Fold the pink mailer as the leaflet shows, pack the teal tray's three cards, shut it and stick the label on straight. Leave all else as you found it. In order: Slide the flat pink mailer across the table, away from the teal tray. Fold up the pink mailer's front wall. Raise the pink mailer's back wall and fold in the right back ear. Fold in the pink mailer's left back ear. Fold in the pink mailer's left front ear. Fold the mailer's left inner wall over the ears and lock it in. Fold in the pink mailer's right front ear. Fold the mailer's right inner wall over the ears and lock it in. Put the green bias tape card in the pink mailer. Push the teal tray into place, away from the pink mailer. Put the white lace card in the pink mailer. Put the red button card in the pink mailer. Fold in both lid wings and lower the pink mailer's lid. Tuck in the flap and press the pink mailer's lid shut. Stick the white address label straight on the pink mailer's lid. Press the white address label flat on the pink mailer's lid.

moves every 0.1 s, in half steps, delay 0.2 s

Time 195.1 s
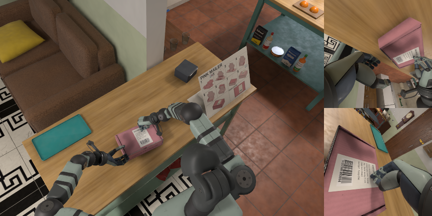C556 R484801414492600501402492520000t512539599i521541605m503538604r489542602e536701377 L462780372579508560487406530053t513493604i518428605m504427605r489427602e413719287

hold
R520478499t495496501m500503501 L489488496
R540444501t494489502i501507502m499510503r499507501 L479474488
R565428504t494476503i502518503m499520503r500517501 L474466484
R592436501t494468502i501530503m499529503r499525500 L476464480
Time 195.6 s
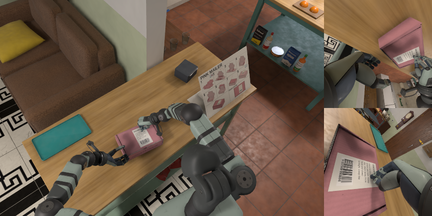C556 R484801414491600502402491520000t512539599i521540605m503538604r489542602e536700377 L462780371579508560487406530053t513493604i518428605m504427605r489427602e412719287

R604446504t499474501i500525502m501525500r500519500 L478464481
R605450507t502485500i498518499r501511499 L478470485
R602452508i498510498m501508499r501508499 L486482492
R594454507500500500500t502499501i498506498m500503499
R559470502t502500501i498505497
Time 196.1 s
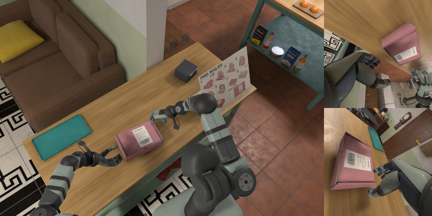C556 R507784415491600502402491520049t508507602i521567609m503569606r489567603e548683377 L454771367579508561487405530053t513493604i518428605m504427605r489427602e410714280

Rt502501501 L503498499
R503498499
Rt501500501i500501499
R501500498t501500501
Ri499500500
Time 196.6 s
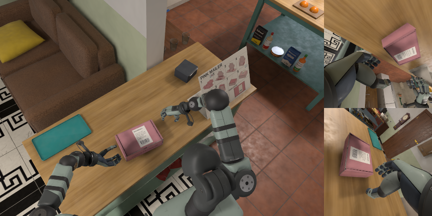C556 R520778416491600502402491520054t511506603i519572606m503572605r489572602e555678377 L454770367579508560487406530053t513493604i518428605m504427605r489427602e410713280

Rt501501500 L503498497
Rt501501500i499500499
L501498496
hold
hold
